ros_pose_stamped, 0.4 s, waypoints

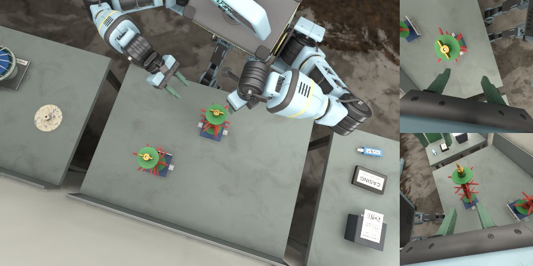R 430 -35 1095, 0 71 -71, 100 0 0, 46. L 380 177 1138, 0 0 -100, -92 38 0, 71. Camera 686 201 1960, -18 -11 -98, -53 85 0
right_pose: {position: {x: 0.4299, y: -0.0350, z: 1.0952}, orientation: {x: -0.652, y: -0.654, z: -0.270, w: 0.271}}
right_gripper: {position: 0.0461}
left_pose: {position: {x: 0.3796, y: 0.1772, z: 1.1384}, orientation: {x: -0.555, y: 0.832, z: 0.000, w: 0.001}}
left_gripper: {position: 0.0714}

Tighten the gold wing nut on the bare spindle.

finished: true
